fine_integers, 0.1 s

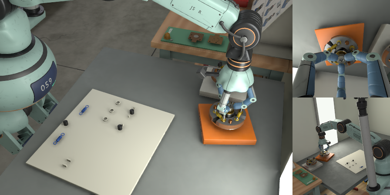R 674 -1 76, 1 -1 -100, 33 94 0, 19, tips 0 -17 132, 16 8 132, -15 9 132. Base. Camera 666 -708 717, -24 70 -67, 95 32 0
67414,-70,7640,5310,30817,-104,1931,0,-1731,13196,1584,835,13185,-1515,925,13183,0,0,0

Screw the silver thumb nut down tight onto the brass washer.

67407,-77,7640,12616,28636,-156,468,0,-1250,12941,823,451,12772,-862,459,12764,-8,1,0
